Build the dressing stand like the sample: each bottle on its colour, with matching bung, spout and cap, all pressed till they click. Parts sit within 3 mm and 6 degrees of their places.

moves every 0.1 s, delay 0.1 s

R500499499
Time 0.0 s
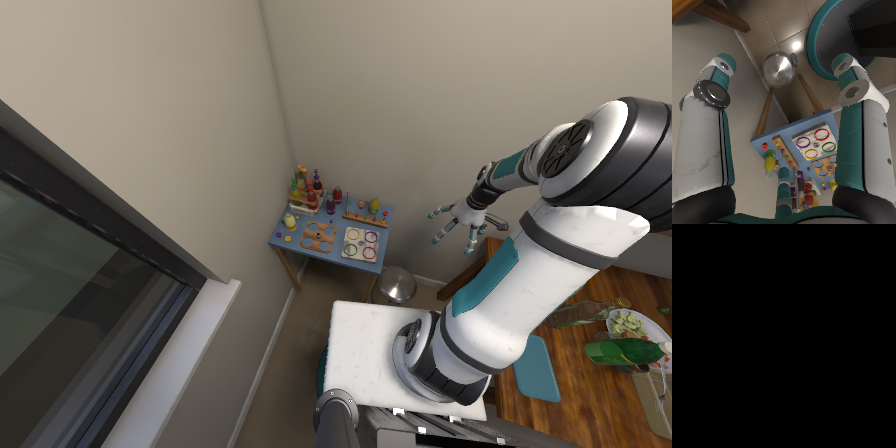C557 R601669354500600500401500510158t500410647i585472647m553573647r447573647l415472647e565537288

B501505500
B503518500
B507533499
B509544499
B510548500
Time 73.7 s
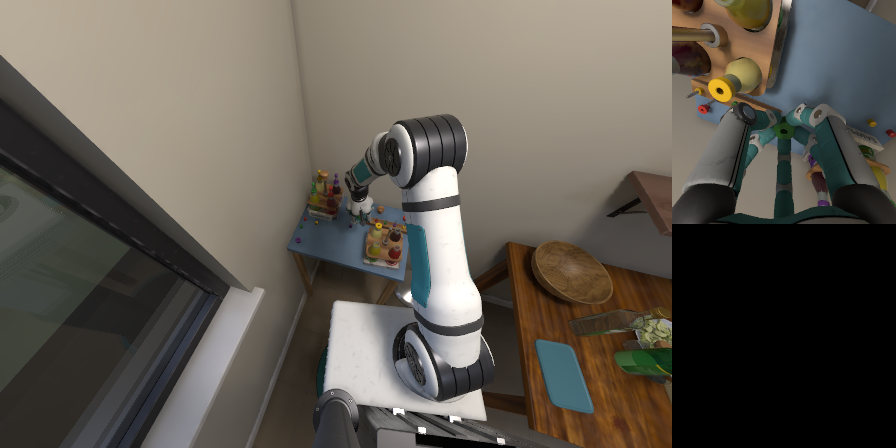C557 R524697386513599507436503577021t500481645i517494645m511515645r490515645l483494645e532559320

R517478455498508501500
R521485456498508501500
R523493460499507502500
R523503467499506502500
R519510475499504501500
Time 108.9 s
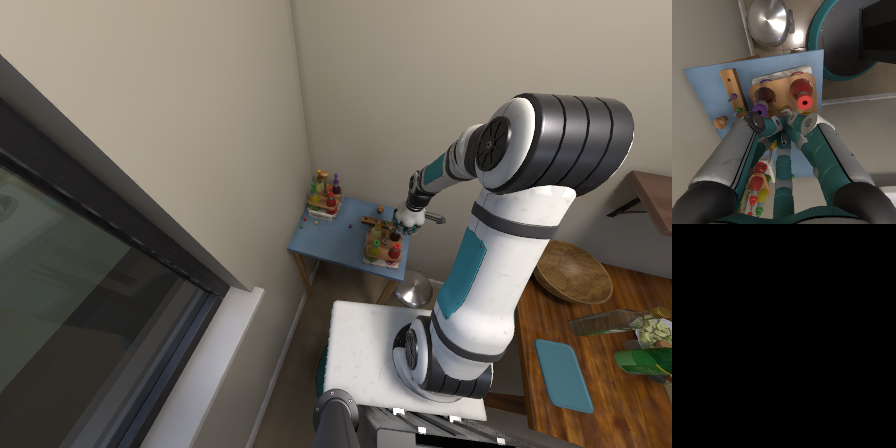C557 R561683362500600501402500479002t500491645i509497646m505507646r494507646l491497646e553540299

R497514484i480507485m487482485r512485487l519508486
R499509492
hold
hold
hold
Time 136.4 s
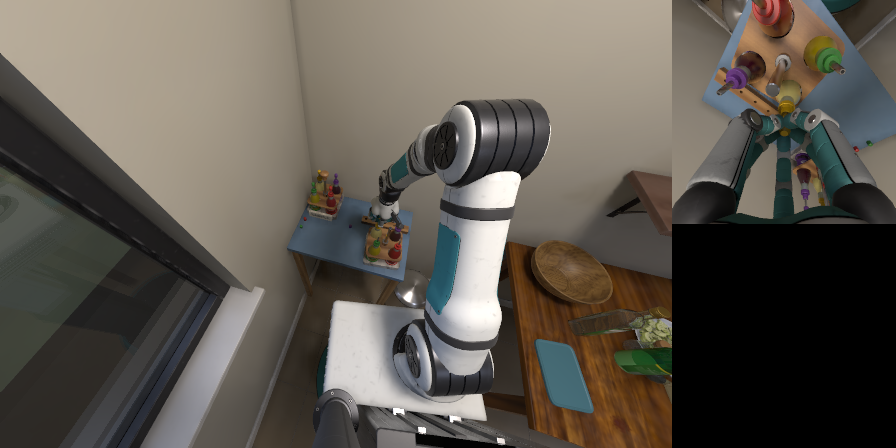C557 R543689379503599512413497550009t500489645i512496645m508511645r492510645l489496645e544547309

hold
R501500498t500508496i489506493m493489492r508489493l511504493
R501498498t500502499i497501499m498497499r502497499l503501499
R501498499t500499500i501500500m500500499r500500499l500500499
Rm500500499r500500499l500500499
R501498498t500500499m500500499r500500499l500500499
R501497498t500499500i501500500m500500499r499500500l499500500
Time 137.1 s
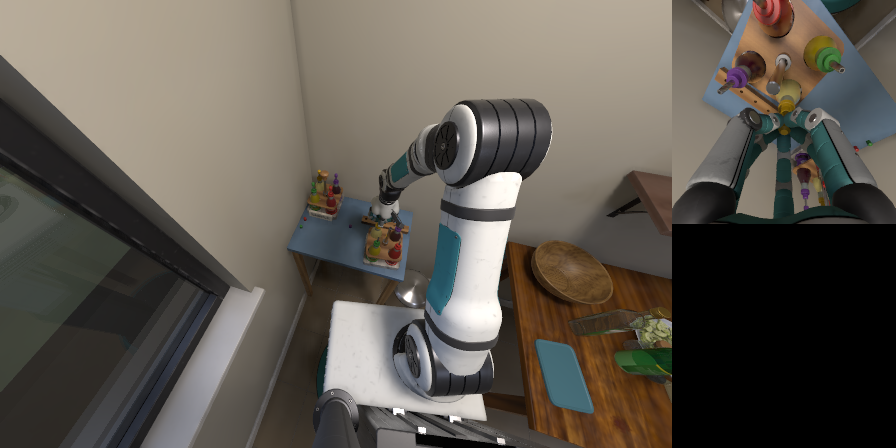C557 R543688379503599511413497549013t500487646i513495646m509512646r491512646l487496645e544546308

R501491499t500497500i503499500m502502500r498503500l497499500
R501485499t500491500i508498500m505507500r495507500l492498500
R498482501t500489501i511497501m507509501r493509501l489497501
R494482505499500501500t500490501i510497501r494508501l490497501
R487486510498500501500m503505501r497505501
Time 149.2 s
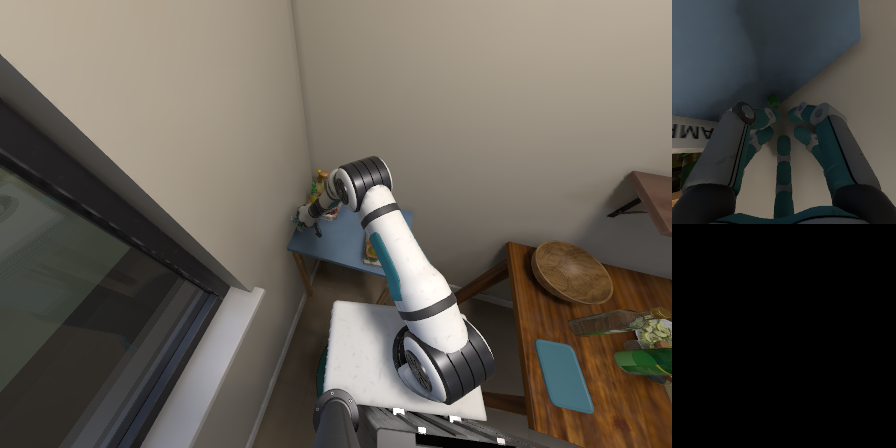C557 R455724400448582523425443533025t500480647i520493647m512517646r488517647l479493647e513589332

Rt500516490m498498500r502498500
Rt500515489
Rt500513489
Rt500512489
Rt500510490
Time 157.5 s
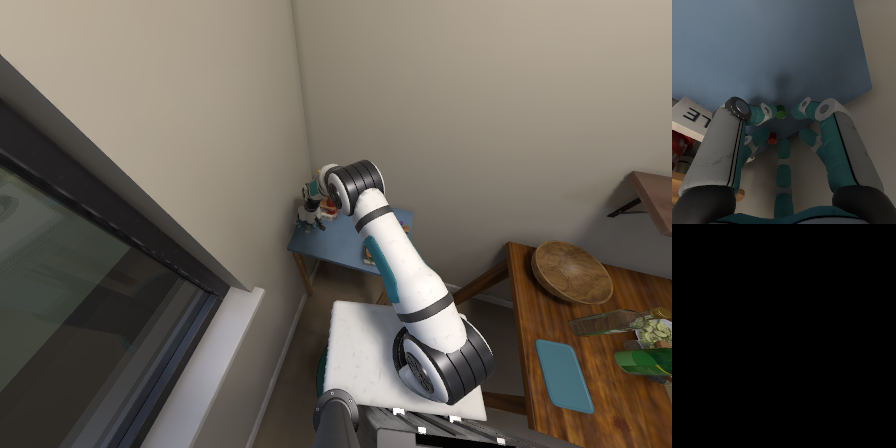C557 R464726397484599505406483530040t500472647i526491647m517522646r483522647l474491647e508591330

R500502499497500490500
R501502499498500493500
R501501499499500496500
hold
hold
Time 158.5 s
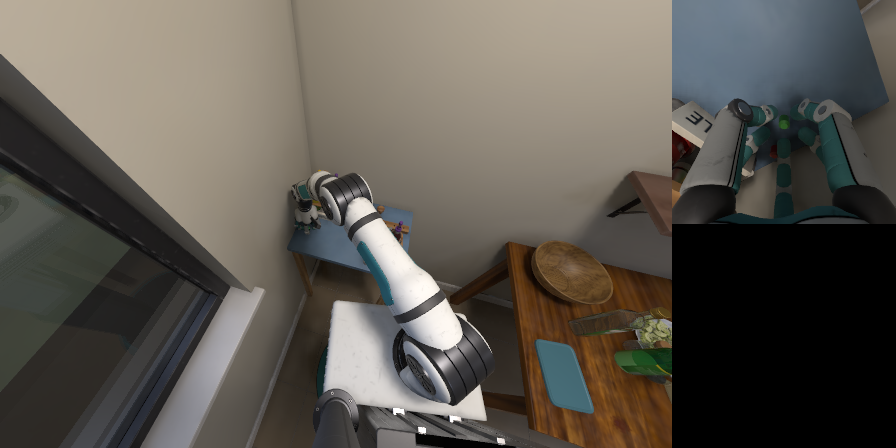C557 R464731397500600500405500531034t500476647i524492647m515521647r485520647l476492647e504601331

R501504499t500506499i494502499m494492500r504495499l506502499
Rt500505499i494502499m497496500r504495499l506502499
Ri497501499m499498499r502498499l503501499
R502498499t500507497i490503495m495493495r506492495l510503495
R505492497t500511493i485505490m491488490r509486490l515505490
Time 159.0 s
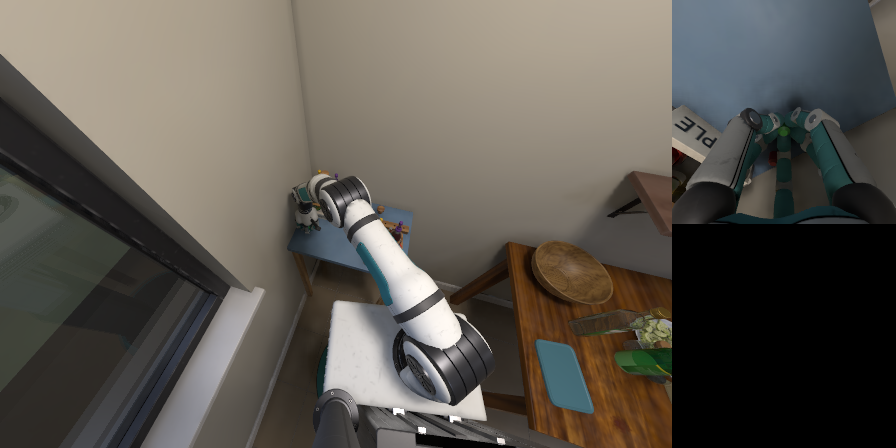C557 R464733397500600500405500531013t500486647i513496647m509512647r491512647l486496647e503603331

R509486494t500511493i485505490r509486490l515505490
R516479491500499500500t500509495m493490493r509488492l513504492
R524476487t500510494i485505491m492489492r510487490l515504491
R532472482500499500500i485505490m492488491
R538470479500499500500i484505490r511487489
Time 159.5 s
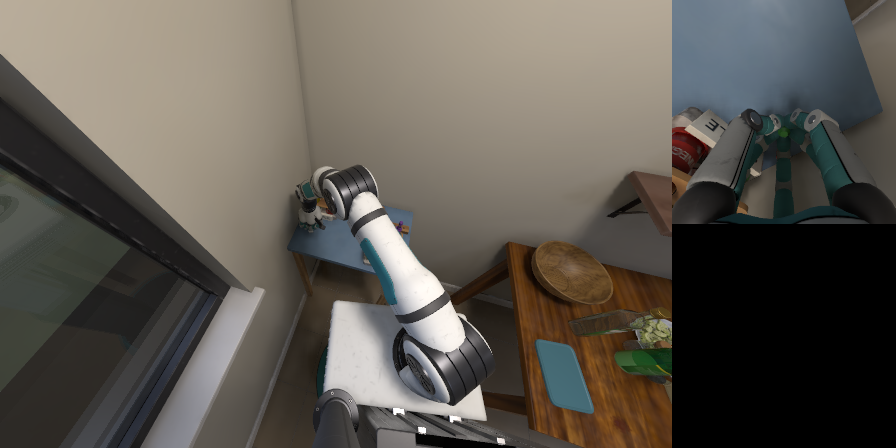C557 R471726393500600500405500530010t500488645i512496646m507511645r492510646l488497645e507591330

R540467478500498499500t500511494
R541466478499498499500t500512492i482506488m490487490r512485488l517504489
R541466478499498500500t500513492l518504488
R541466478i482507488
R541466478500498499500
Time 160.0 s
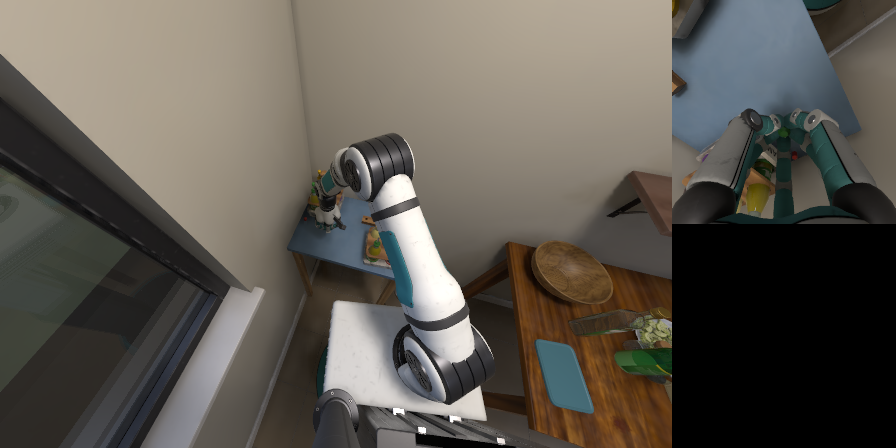C557 R491709383500600500404499527009t500489645i511496645m508510645r492510645l488497645e518568323

R541466478
R541468478499498499500
R541470478
R541472478499499500500
R540475478500498500500
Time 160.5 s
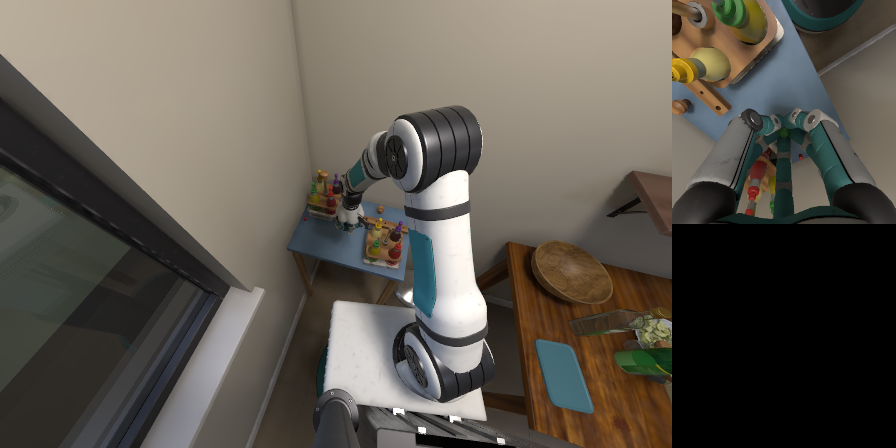C557 R512692371500600500403500524009t500489645i511495645m508510645r492510645l488497645e531550310

R540480478
R539485478499498499500
R535491481i483509488r513485488l518503489
R529497485
R520501489500499500500
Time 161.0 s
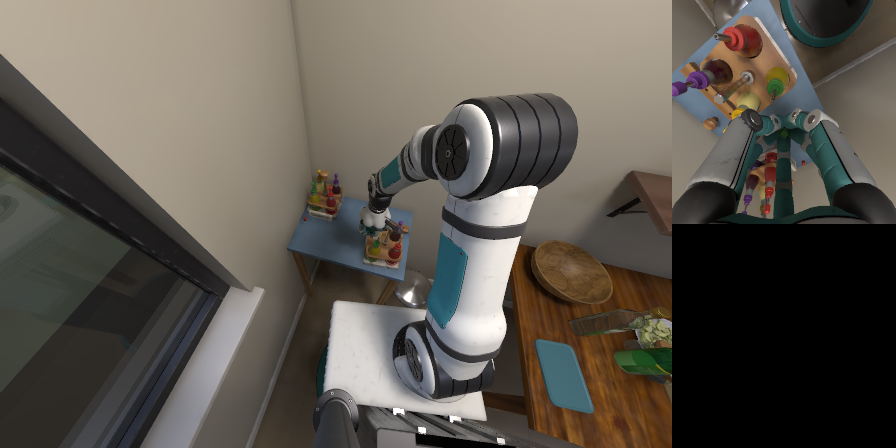C557 R532683361500600500402500521009t500489645i511496645m508510645r492510645l488496645e541540299

R512503493
R506502496
hold
hold
hold
R502500499
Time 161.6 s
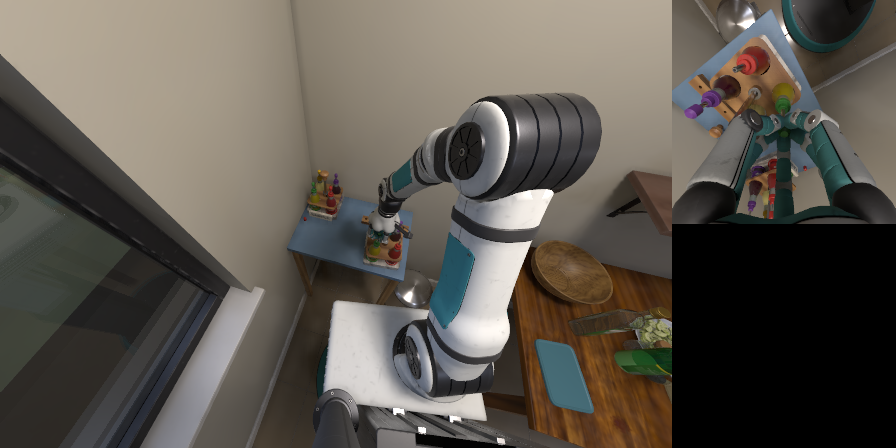C557 R538684358500600500402500521009t500489645i512496645m507511645r492510645l488496645e544539298

R503502499500500499500
R503504499
R501504498
R501505498
R501505498
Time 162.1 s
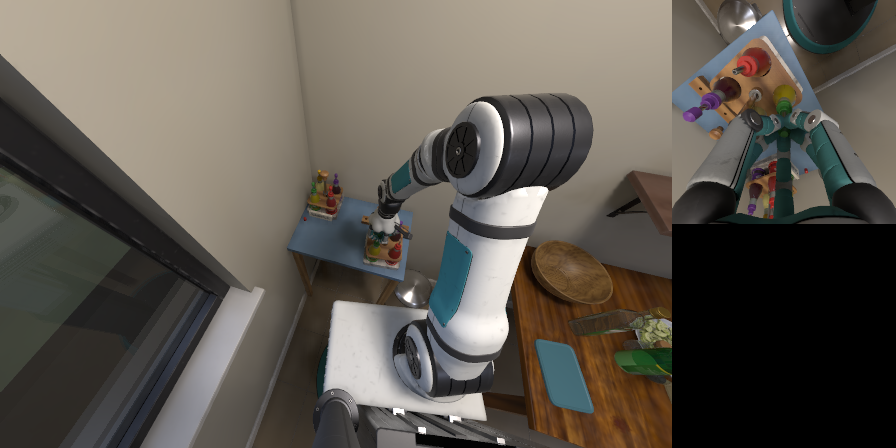C557 R539686358501600500402501521009t500489645i512496645m507511645r492510645l488496645e544540299

R501505499i482508487r514486487
R501505499
R501505499
R501505499
R501504499m491488491
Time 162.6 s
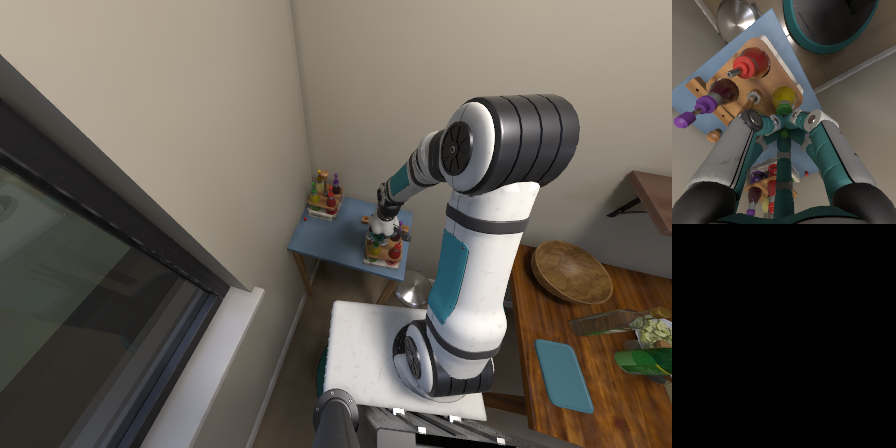C557 R539689358501600500402501521009t500489645i511496645m507510645r492511645l489496645e543542301

hold
R501503498
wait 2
R501499498t500508495i488506492m494492494r509490492l512503493
R501497498t500502499i497502499m498498499r502498499l503501499
R501497498t500499500i501500500m500500499r500500499l500499500
Rm500500499r500500499l500499500
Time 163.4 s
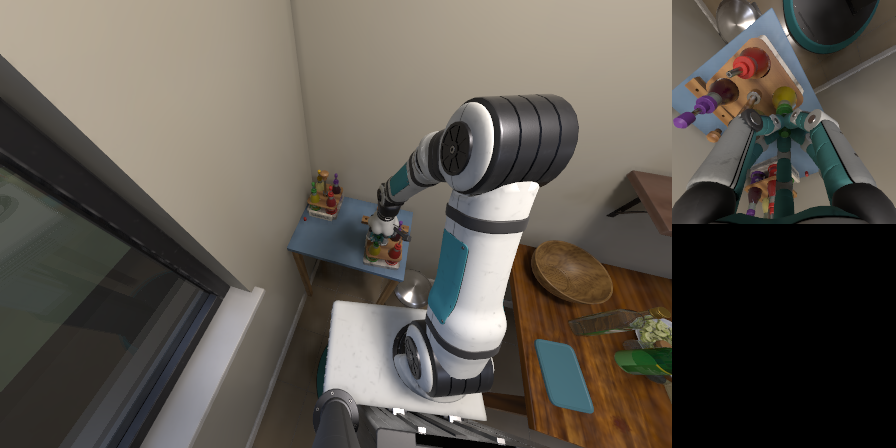C557 R539689358501600500402501521010t500488645i512496646m508511645r492511646l488497645e543542301

Rt500500499i500500499m500500499r500500499l500500499
R501496499t500499499i500500499m501500500l499500499
R501490499t500497499i503499499m502503500r498502500l497499499
R500484499501500501500t500493500i506498500m504505500r496505500l494497500
R497481501505501501500t500493501i506498501m504505501r496505501l494498501
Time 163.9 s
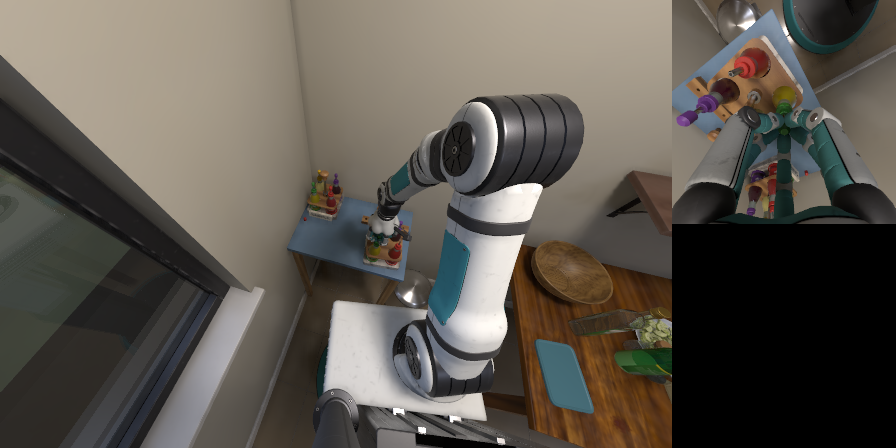C557 R539687357501600500402501521015t500486645i514495645m510513645r491513645l486496645e543541300

R493482504509502501500m502503501r498503501
R484486509510503502500t500498501
R476491515510505503500m500500501
R467500521510507504500
R462508525511509505500
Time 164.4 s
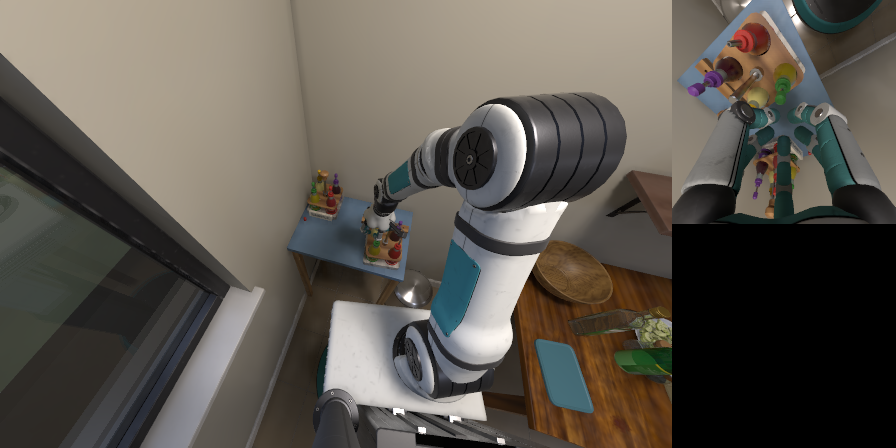C557 R532680363498599514403495525027t500478646i520493646m513518646r487517646l480494646e542537293

R459516526510510507500
R458521526509511508500
R459524527508511509500
R459525527508511510500
R458525526508511511500
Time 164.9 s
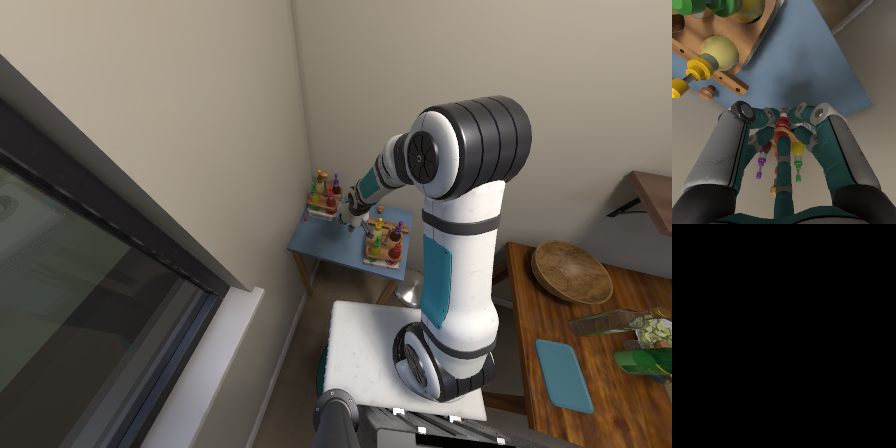C557 R510688377491595531411479540027t500478646i520493646m513517647r487517646l480494646e533544303

R458525526508512512500
R458525526508512513500
R457525526508512514500
R457525526508511515500
R458525527508511516500
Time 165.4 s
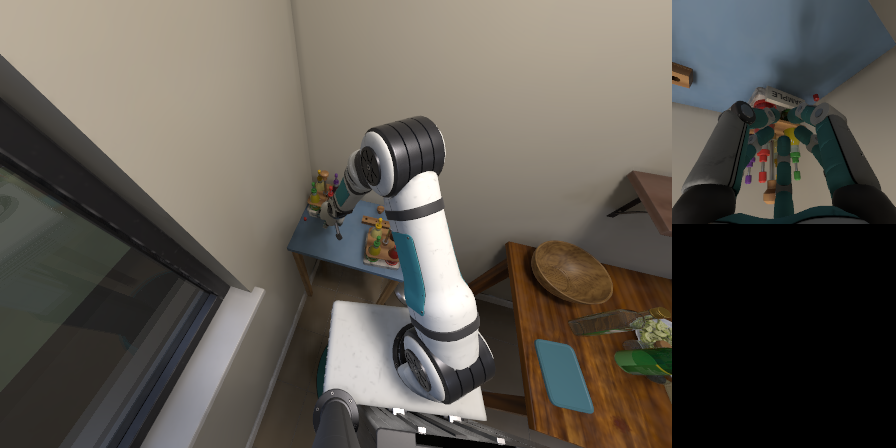C557 R487702392480587546428455553027t500478646i520493646m513517647r487517646l480494646e521559317

R459526527507511517500
R461527526507511518500
R466528522506509516500
R472527518505507514500
R481523512503504510500
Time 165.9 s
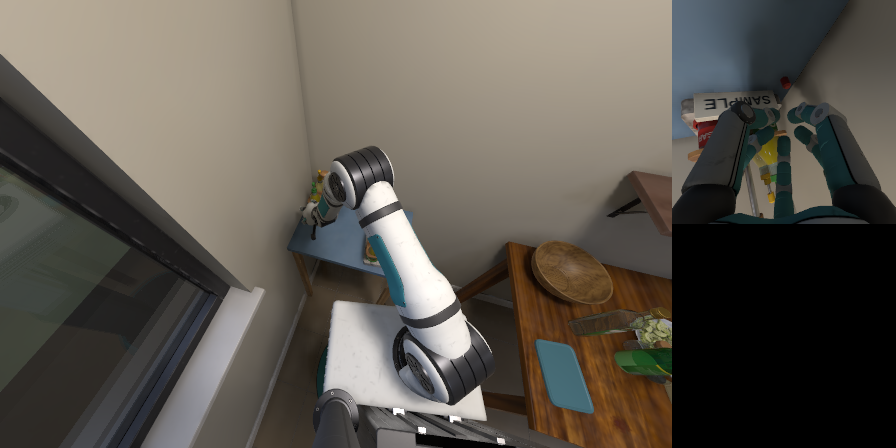C557 R466716407467573561456432558027t500478646i520493646m513517647r487517646l480494646e509580326

R490518507502503506500
R496510503501501503500
hold
hold
hold
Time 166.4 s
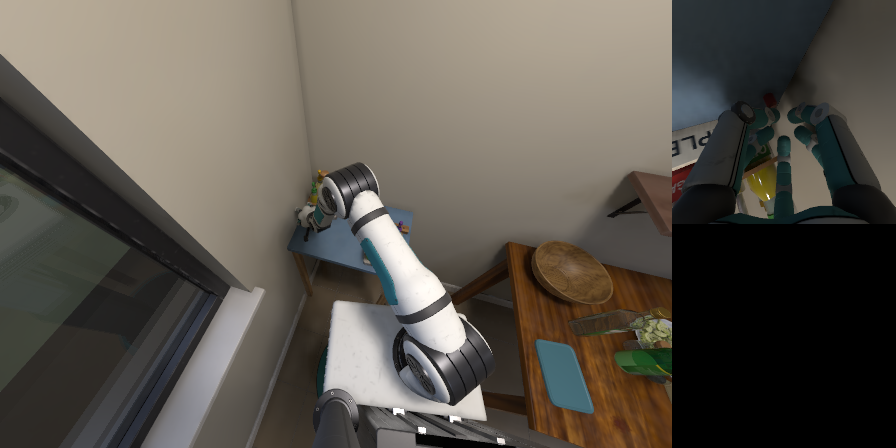C557 R459724411463567564466426558027t500478646i520493646m513517647r487517646l480494646e506591329

Rt500507500i501500501m498497500r502497500l499499501
Rt500510496
Rt500516490i501500500m498497500r502497500
Rt500516490m498497500r502497500
Rt500514489m498497500r502497500
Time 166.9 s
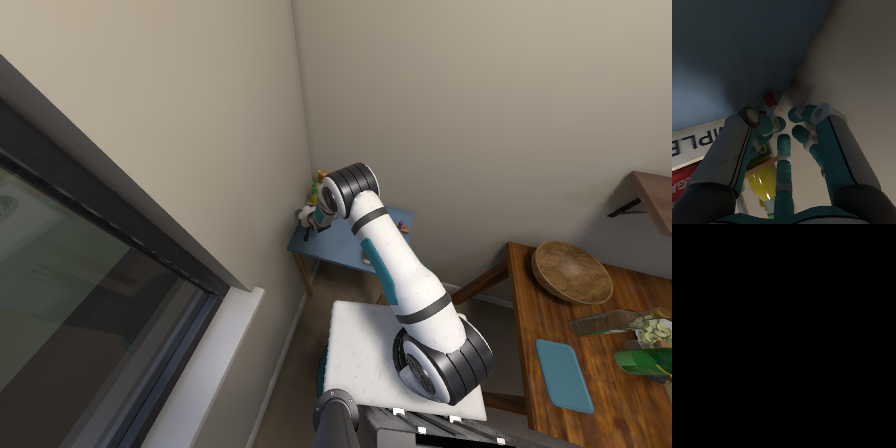C557 R459724411463567564466426558013t500493640i521493647m511515647r489514646l479493647e506591329

Rt500512491m498497500r502497500
Rt500511491
Rt500509492r501499500
Rt500510489
Rt500510488
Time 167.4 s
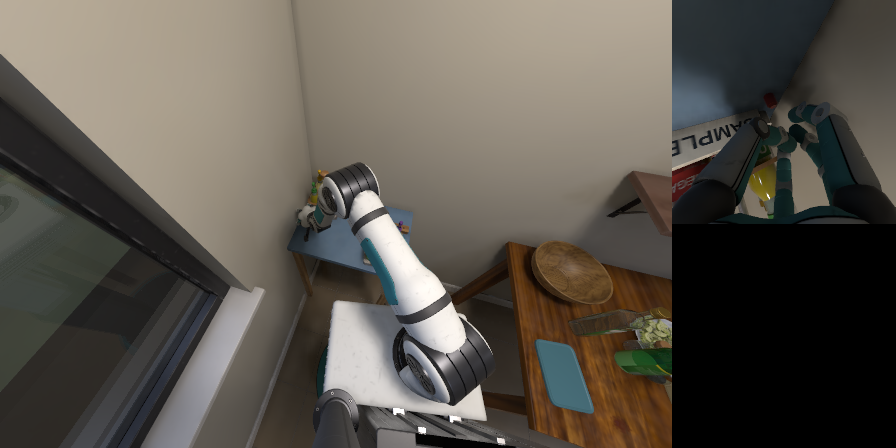C557 R459724411463567564466426558011t500512625i521493646m508511647r492511647l479493647e506591329

Rt500509490
Rt500508489
R501500499t500507490
R501504499t500505492
R500510499500500501500t500503495
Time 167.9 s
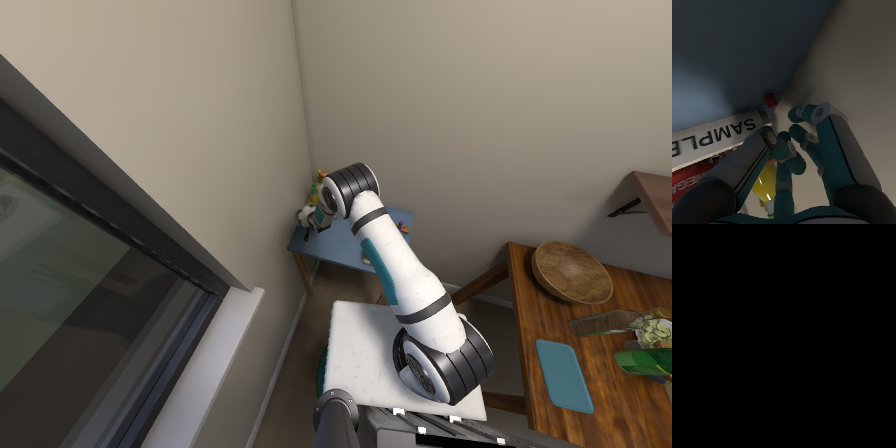C557 R459725411463567564466426558020t500525607i521493646m508511647r492511647l479493647e506591329

R500514500t500501496
R501516499
R501512499t500500497
R501507499t500500497
R501503499
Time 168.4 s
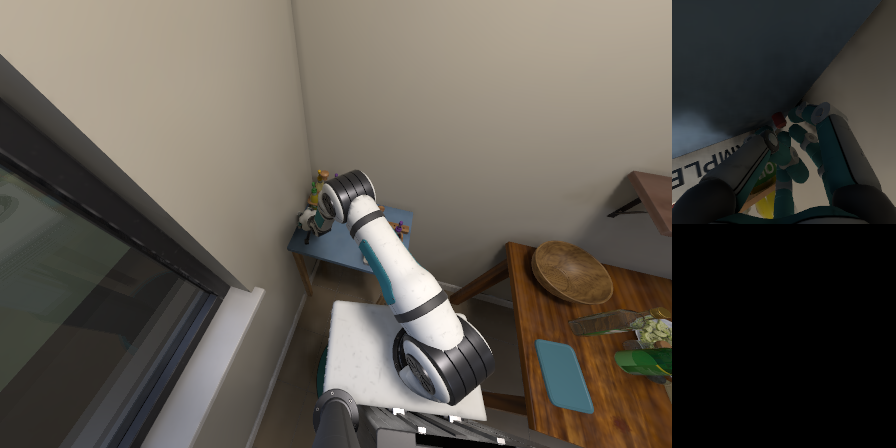C557 R459732411462567564466426558021t500527601i521493646m508511647r492511647l479493647e505598331

Rt500501499
hold
hold
Ri496501500l504502500
hold
Rt500499499
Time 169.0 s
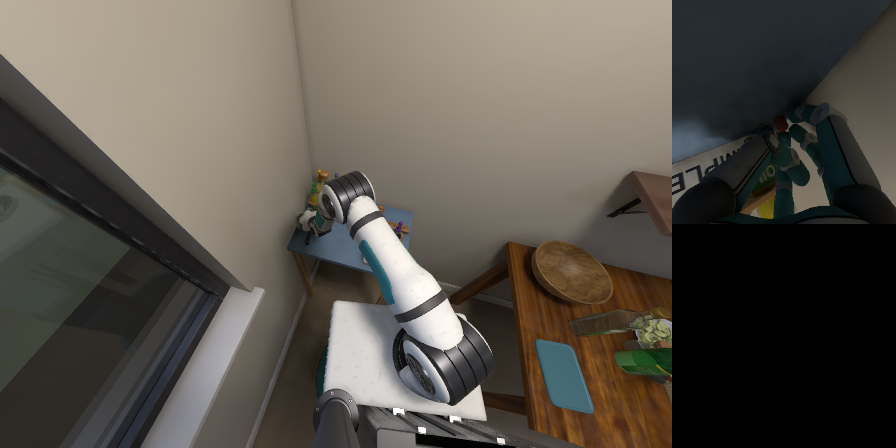C557 R459733411462567564466426558022t500528600i519494647m508511647r492511647l481494647e505599331

Ri496501500l504501500
Ri496501500l504501500
Ri496501500l504501500
Ri496501500l504501499
Rt500501501i496502500l504501499
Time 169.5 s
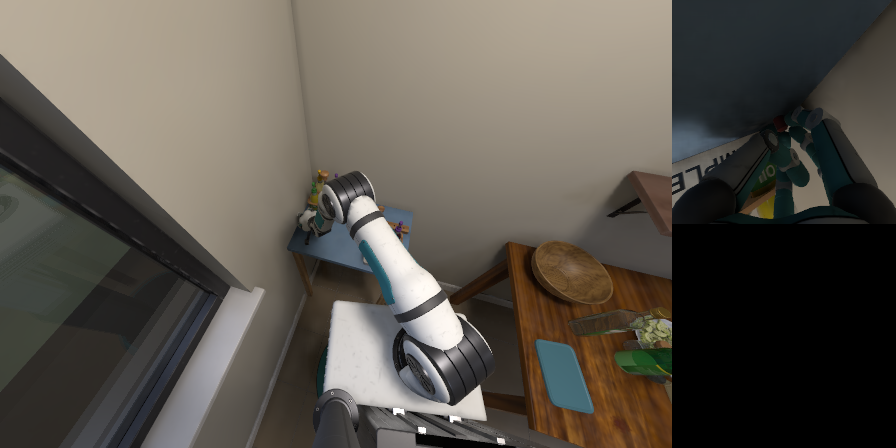C557 R459733411462567564466426558021t500527599i515495647m508511647r492511647l485495647e505599331

Rl505501499
Ri496502499
Ri493501497l506501498
Ri491501496l507502497
R501498498t500499499i492500496l507502496
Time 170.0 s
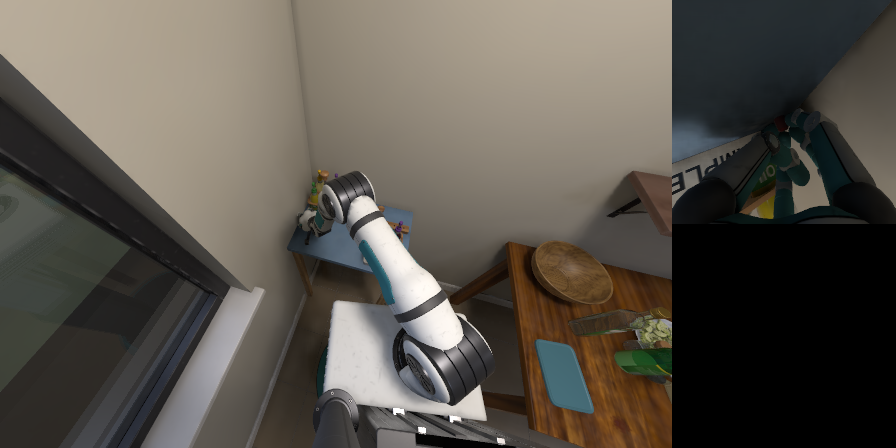C557 R459733411462567564466426558022t500528600i514497648m508511647r492511647l487496648e505599331

R502494493i492498496l507501496
R504490487
R507492476
R509495468
R509500467
